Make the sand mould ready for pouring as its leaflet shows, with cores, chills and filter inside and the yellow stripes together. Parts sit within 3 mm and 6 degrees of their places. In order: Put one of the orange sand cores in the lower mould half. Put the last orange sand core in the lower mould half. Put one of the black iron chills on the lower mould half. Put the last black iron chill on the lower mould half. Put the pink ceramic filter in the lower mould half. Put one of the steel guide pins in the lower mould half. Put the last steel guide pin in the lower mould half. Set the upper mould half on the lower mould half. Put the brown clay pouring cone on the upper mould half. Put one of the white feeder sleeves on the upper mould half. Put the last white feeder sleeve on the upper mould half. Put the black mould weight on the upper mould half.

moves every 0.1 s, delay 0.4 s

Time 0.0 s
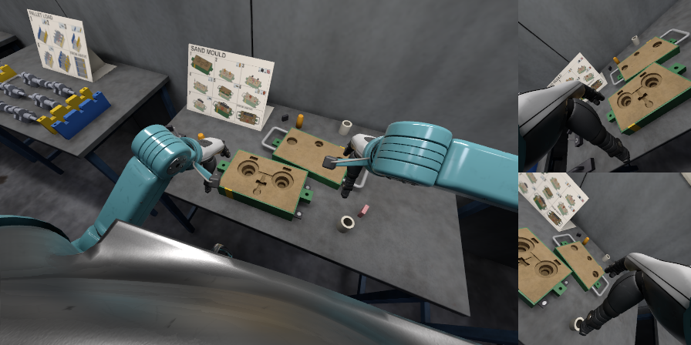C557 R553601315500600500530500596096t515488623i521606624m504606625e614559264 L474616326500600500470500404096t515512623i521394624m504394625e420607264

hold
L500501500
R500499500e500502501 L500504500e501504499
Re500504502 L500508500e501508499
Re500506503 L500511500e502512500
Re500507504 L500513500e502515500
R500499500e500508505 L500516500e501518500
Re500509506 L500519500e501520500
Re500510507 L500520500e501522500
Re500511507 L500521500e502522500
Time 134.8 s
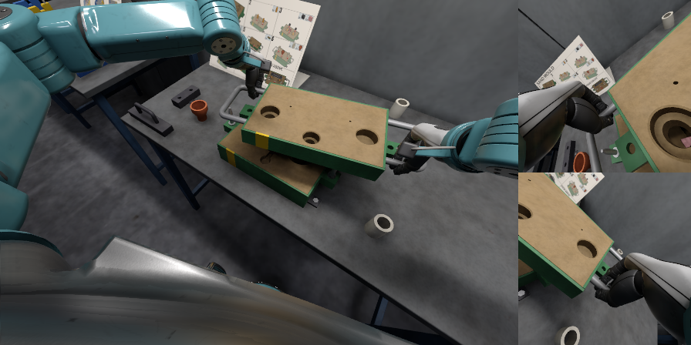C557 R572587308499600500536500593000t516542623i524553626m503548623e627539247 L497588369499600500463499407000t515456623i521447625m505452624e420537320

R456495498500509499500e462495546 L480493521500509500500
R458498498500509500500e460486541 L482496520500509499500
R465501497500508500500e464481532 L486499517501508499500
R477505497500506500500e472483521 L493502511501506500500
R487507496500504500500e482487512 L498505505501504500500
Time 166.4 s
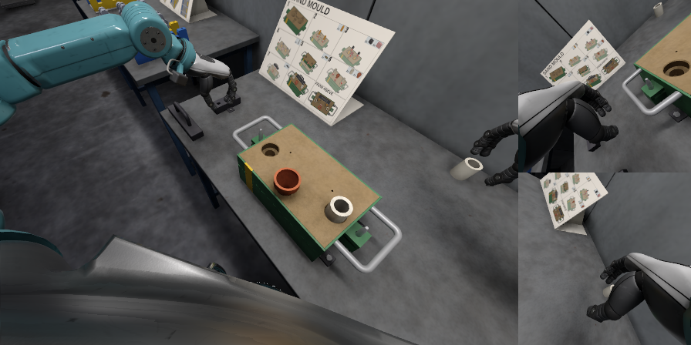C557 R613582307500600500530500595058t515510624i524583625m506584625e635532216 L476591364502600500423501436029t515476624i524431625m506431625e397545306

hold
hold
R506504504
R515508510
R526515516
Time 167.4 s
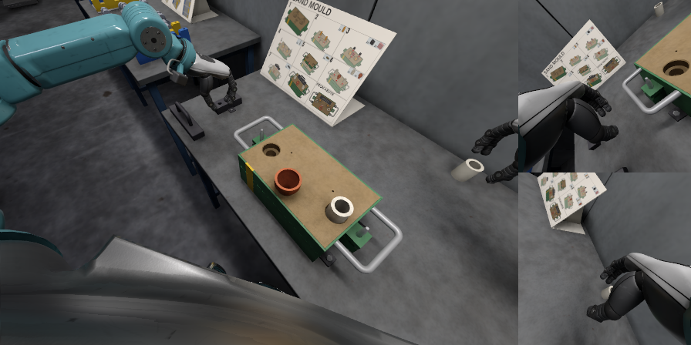C557 R618585311500600500530500595058t515510624i524583625m506584625e636533218 L476591364502600500423501436029t515476624i524431625m506431625e398545307

R541525525
R538526524e491508531
R531526520
R522525514
R512521507
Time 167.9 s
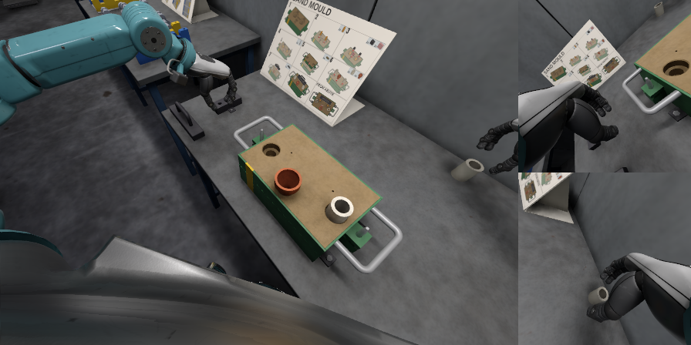C557 R642599326499600499530501595058t515510624i524583625m506584625e633537233 L476591364502600500423501436029t515476624i524431625m506431625e398545307

R505515503
R501508501
hold
hold
hold
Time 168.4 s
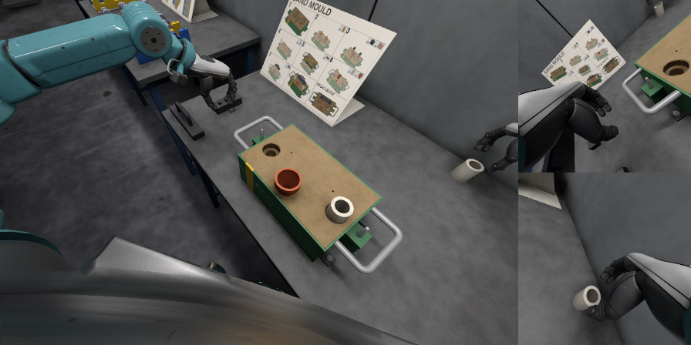C557 R653610333499600500530501596058t515510624i524583625m506584625e630542243 L476591364502600500423501436029t515476624i524431625m506431625e398545307

R501509500
R501519500
R500522500
R500517500
R500510500
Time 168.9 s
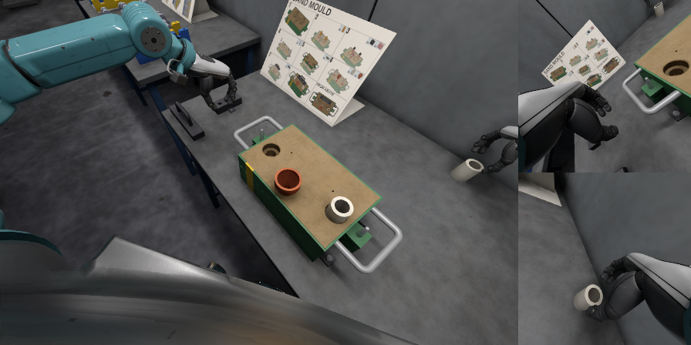C557 R653612333500600500530500595059t515510624i524583625m506584625e629544244 L476591364502600500423501436029t515476624i524431625m506431625e398545307

R500504500
hold
Rt500504500i500497500m500497500
Rt500509500i500492500m500492500
Rt500512500i500488500m500488500
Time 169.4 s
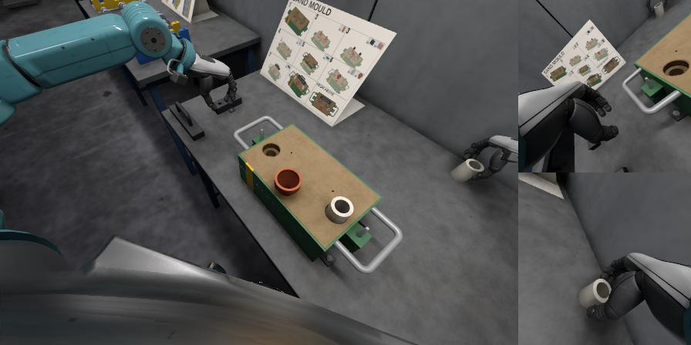C557 R654621333500600500530500595058t515510624i524583625m506584625e628548245 L476591364502600500423501436029t515476624i524431625m506431625e398545307

Rt500503500i500495500m500495500
Rt501505499i500498499m500498499
Rt501513498i499495499m500496498
Rt502520495i499491498m500492497
Rt501518496i499490499m500492498
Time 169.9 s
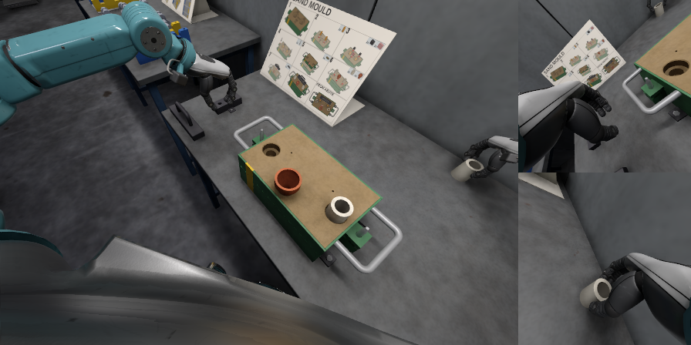C557 R654621333500600500530500595041t515519624i524574625m506574625e628548245 L476591364502600500423501436029t515476624i524431625m506431625e398545307

Rt501518496i499488498m500490498
hold
Rt501518496
hold
hold
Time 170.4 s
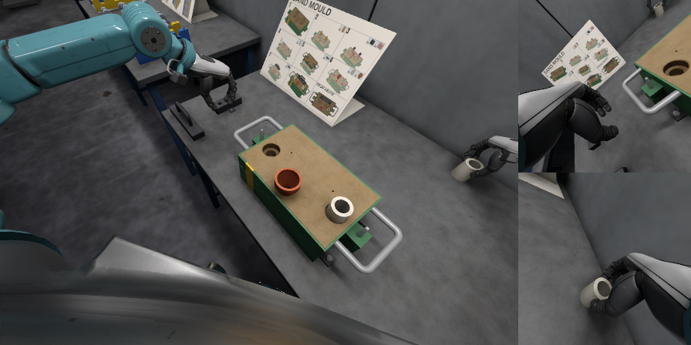C557 R654621333500600500530500595037t515522624i524574625m506573625e628548245 L476591364502600500423501436029t515476624i524431625m506431625e398545307

R499491500500499500500
R497482500500498500500
R490474500500497500500
R480471500500495500500
R466472501500494500500e506482490
R456474500500493500500e505482491
